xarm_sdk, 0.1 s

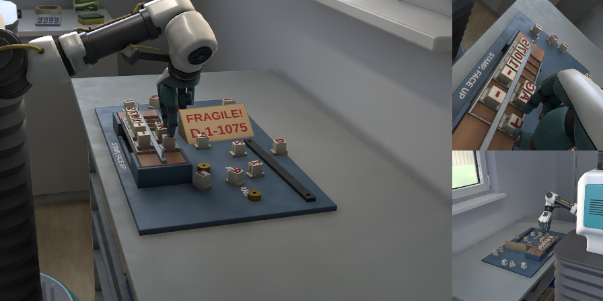R 417 -358 106, 0 0 -100, 3 100 0, 12, tips 15 28 124, 15 66 125, 7 44 68, -10 41 60, -22 40 54. Base. Camera 153 -1426 548, 31 86 -41, 95 -32 5
arm.set_servo_cartesian([417.2, -358.3, 106.4, -179.9, 0.2, 178.5])
arm.set_gripper_position(105)
arm.move_thumb(15.3, 28.4, 124.0)
arm.move_index(15.4, 66.1, 125.2)
arm.move_middle(6.7, 44.3, 67.9)
arm.move_ring(-10.0, 41.0, 60.2)
arm.move_little(-21.9, 40.1, 54.5)
base.move(0.0, 0.0, 0.0)

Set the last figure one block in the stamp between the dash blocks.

arm.set_servo_cartesian([417.1, -358.1, 114.7, -180.3, -0.1, 178.4])
arm.set_gripper_position(111)
arm.move_thumb(15.4, 27.1, 124.0)
arm.move_index(15.4, 65.9, 125.1)
arm.move_middle(6.8, 42.8, 71.8)
arm.move_ring(-10.0, 41.5, 63.5)
arm.move_little(-20.8, 38.9, 58.5)
